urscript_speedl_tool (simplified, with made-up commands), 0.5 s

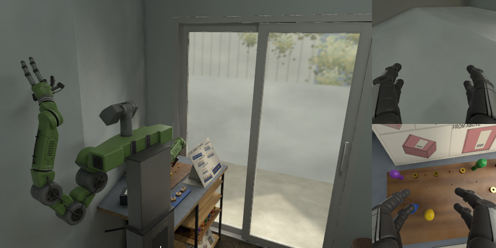R -134 999 2174, -39 89 24, 53 0 85, 89, tips 18 -55 147, 18 50 147, -18 51 147, -18 -50 147. L -640 148 1284, -40 -68 61, 17 60 78, 126, tips 18 74 147, 18 -74 147, -18 -74 147, -18 74 147. Base. Camera 1099, 0 28 96, 100 -2 0

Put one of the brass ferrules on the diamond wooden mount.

right: speedl(in_tool([-0.005, 0.136, 0.040, -0.57, 0.13, 1.00]), a=5)
right: rq_move(151)
right: set_thumb([0.000, 0.028, -0.012])
right: set_index([0.000, -0.039, -0.031])
right: set_middle([0.000, -0.036, -0.032])
right: set_ring([0.000, 0.037, -0.032])
left: speedl(in_tool([0.000, 0.000, 0.000, 0.00, 0.00, 0.00]), a=5)
left: rq_move(0)
left: set_thumb([0.000, 0.000, 0.000])
left: set_index([0.000, 0.000, 0.000])
left: set_middle([0.000, 0.000, 0.000])
left: set_ring([0.000, 0.000, 0.000])
set_base([0.000, 0.000, 0.000])
